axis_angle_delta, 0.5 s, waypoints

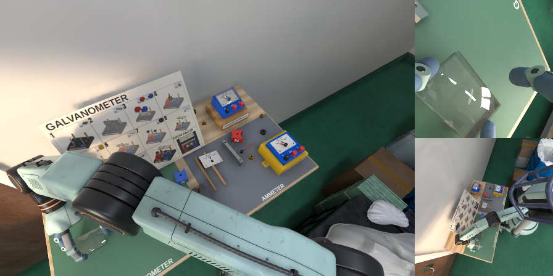R 94 553 37, -61 -28 -74, -70 63 34, 83, tips 0 -58 147, 32 19 145, -43 30 146. Base. Camera 40 205 677, 53 -3 -85, -7 -100 0

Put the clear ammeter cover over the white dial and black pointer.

position: 0.1 0.0 0.0; rotation: 0.19 -0.97 0.16 0.1; gripper: 7.4; thumb: 0.0 0.5 0.0; index: 0.7 0.4 0.1; middle: 0.1 -0.9 0.0
base: 0.0 0.0 0.0
